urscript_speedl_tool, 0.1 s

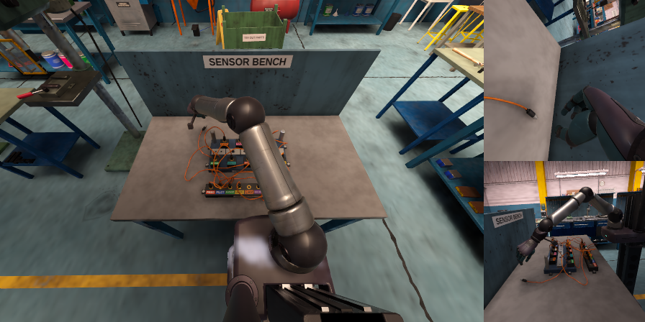R -232 635 709, 24 86 45, -88 0 48, 11, tips 15 28 124, 15 65 125, 6 43 74, -10 41 66, -22 39 60. Base. Head 0 57. Camera 763, 0 84 54, 100 0 0

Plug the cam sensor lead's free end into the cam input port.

speedl(in_tool([0.078, 0.030, 0.104, -0.10, -0.62, -0.12]), a=5)
rq_move(226)
set_thumb([0.000, 0.000, 0.000])
set_index([0.000, 0.000, 0.000])
set_middle([0.000, 0.000, 0.000])
set_ring([0.000, 0.000, 0.000])
set_little([0.000, 0.000, 0.000])
set_base([0.000, 0.000, 0.00])
set_head([0.00, 0.00])
